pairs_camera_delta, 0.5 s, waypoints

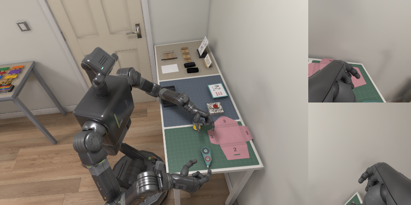R 185 253 761, 67 -38 64, 74 46 -50, 31, tips 15 14 125, 15 78 125, 6 44 74, -10 40 66, -21 39 60. L 290 152 1094, 12 96 -25, -98 16 14, 41, tips 15 -8 125, 15 -85 125, 6 -43 75, -10 -40 66, -22 -39 60. Base. Camera 1056, -11 -67 -73

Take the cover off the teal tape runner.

R: position x=+44 y=+28 z=+102 rotation rx=-11.6 ry=-15.9 rz=-9.3 grip=+1 thumb thumb_x=+0 thumb_y=+0 thumb_z=+0 index index_x=+0 index_y=+1 index_z=+0 ring ring_x=+0 ring_y=+0 ring_z=+0 little little_x=+0 little_y=+0 little_z=+0 | L: position x=-2 y=+54 z=+27 rotation rx=+11.2 ry=-6.6 rz=+1.5 grip=+1 thumb thumb_x=+0 thumb_y=+0 thumb_z=+0 index index_x=+0 index_y=+0 index_z=+0 middle middle_x=+0 middle_y=-1 middle_z=+0 ring ring_x=+0 ring_y=+0 ring_z=+0 little little_x=+0 little_y=+0 little_z=+0 | base forward=+0 left=+0 turn_left=+0.0
